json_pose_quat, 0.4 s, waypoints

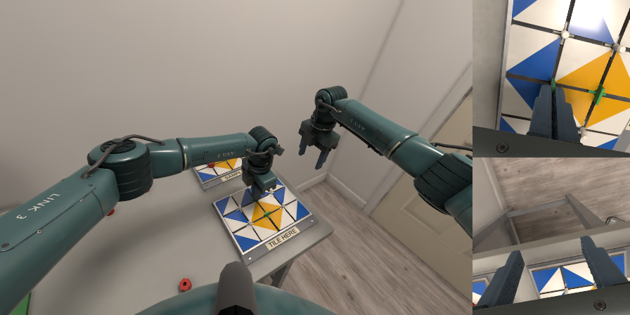R 602 -244 119, 0 1 -100, -87 -49 -1, 66. L 504 -63 57, 0 -1 -100, -87 -48 0, 3. Base. Head 0 42. Camera 113 0 571, 74 0 -67, 0 -100 0
{"right": {"position": [0.602, -0.244, 0.119], "rotation": [0.004, -0.862, 0.507, 0.000], "gripper": 0.066}, "left": {"position": [0.504, -0.063, 0.057], "rotation": [0.002, 0.862, -0.508, 0.002], "gripper": 0.003}, "base": [0.000, 0.000, 0.000], "head": [-0.002, 0.741]}

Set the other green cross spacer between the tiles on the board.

{"left": {"position": [0.504, -0.063, 0.048], "rotation": [0.001, 0.862, -0.508, -0.004], "gripper": 0.000}, "head": [-0.003, 0.740]}
